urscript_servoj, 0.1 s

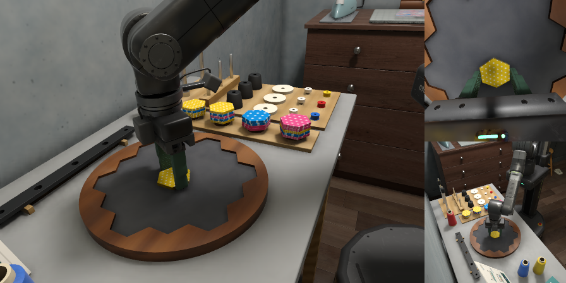R joints -23 68 55 0 57 -14, 687 197 29, 0 0 -100, -60 80 0, 54. Torso joints 508. Camera 556 608 334, 12 -85 -51, -99 -10 -7
servoj([-0.4033, 1.1918, 0.9634, 0.0002, 0.9890, -0.2405])
rq_move(130)
set_torso([0.508])

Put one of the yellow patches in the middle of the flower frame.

servoj([-0.4035, 1.1947, 0.9628, 0.0000, 0.9870, -0.2401])
rq_move(95)
